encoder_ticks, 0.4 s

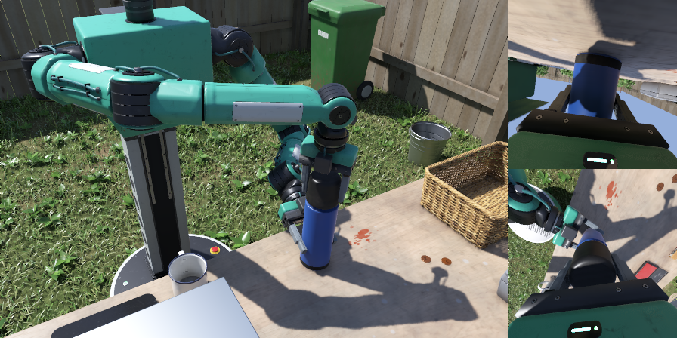R joints 99 -18 -99 50 -76 87 -60, 610 224 1106, 0 0 -100, 80 60 0, 72. L joints 7 34 -29 118 -11 -47 46, 614 225 945, 94 -10 -34, 11 99 1, 73. Torso joints 717. Camera 1148 -236 1647, -73 38 -57, 47 88 0
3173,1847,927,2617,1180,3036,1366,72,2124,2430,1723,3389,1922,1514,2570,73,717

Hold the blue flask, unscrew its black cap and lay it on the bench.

3167,1849,944,2621,1159,3046,817,63,2135,2480,1707,3385,1987,1572,2551,63,717
